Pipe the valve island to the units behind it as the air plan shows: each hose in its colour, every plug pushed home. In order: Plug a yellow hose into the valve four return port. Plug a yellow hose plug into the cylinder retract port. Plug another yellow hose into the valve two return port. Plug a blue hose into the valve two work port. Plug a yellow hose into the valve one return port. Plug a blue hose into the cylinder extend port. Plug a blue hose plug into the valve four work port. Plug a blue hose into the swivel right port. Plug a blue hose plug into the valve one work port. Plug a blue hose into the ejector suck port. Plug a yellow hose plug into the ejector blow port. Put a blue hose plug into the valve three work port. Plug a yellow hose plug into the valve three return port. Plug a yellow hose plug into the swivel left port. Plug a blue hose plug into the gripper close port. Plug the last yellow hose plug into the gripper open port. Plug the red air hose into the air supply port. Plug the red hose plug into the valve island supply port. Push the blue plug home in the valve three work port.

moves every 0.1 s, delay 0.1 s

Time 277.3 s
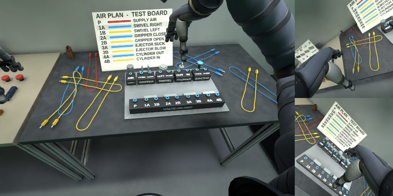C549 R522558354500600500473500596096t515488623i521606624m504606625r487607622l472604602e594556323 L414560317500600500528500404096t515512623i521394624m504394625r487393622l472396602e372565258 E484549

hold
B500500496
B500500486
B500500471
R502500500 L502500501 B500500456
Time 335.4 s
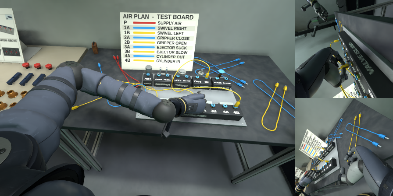C549 R639606311405513530533539586013t517527607i518567607m506543575r490540566l479539559e627587213 L548614350522546586403499525002t515466607i518444608m506455563r490457556l478458551e440574339 E526549

L498510500
L498508500
L498507500
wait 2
L498503500
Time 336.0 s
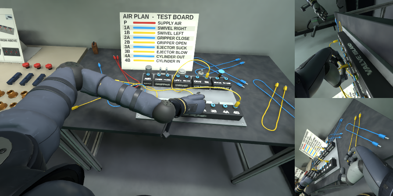C549 R639606311405513530533539586013t517527607i518567607m506543575r490540566l479539559e627587214 L548615350522546586403499525002t514466607i519444608m506455563r490457556l478458551e440575339 E526549

L498500500
L498498500t507482490
L498497500
hold
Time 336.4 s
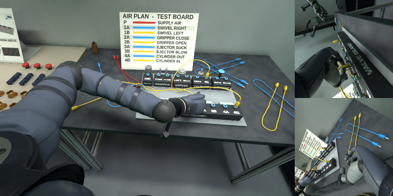C549 R639606311405513530532540586013t517527607i518567607m506543575r490540566l479539559e627587213 L547615349522547586403499525002t515466607i519444608m506455563r490457556l478458551e439574339 E526549

L499497500
hold
hold
L499500499
hold
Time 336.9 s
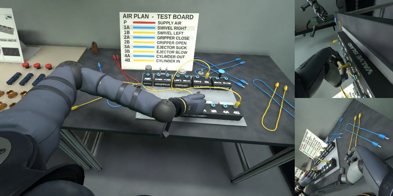C549 R639606311405513530532540586013t517527607i518567607m506543575r490540566l479539559e627587213 L547615349521547586403499525002t516466607i518444608m506455563r490457556l478458551e439574339 E526549

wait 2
Lt503489494i502511493
Lt501498499i501502499
Lt500501500i500499500
Lt500503501i500497500
Lt500504501i500496500
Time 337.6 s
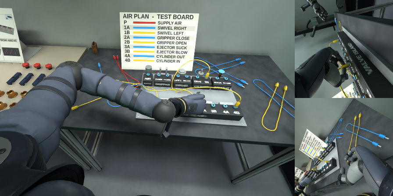C549 R639606311405513530533539586013t517527607i518567607m506543575r490540566l479539559e627587213 L547615349521547586403499525002t516466607i519443608m506455563r490457556l478458551e439574339 E526549

Lt500506500i499493500m500501502r500501501l500501501
L500499501t501505500i499493499m500501505r500500503l501503503
Lt501503499m500500506r500501504l500501504
Lm500500506r500501503l501502504
